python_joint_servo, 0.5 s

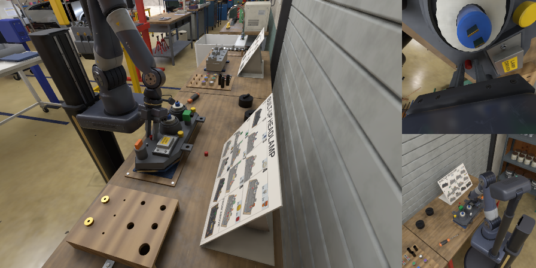R joints 22 26 121 -35 36 -66, 309 -182 949, -10 -33 -94, 96 -29 0, 25. Torso joints 561. Base. Camera 649 -701 1417, -20 76 -63, 97 23 -3
arm.servo_j([0.383, 0.454, 2.108, -0.607, 0.635, -1.153])
arm.gripper.move(0.025)
torso.move(0.561)
base.move(0.000, 0.000, 0.000)

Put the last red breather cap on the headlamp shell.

arm.servo_j([0.374, 0.374, 1.991, -0.421, 0.798, -1.349])
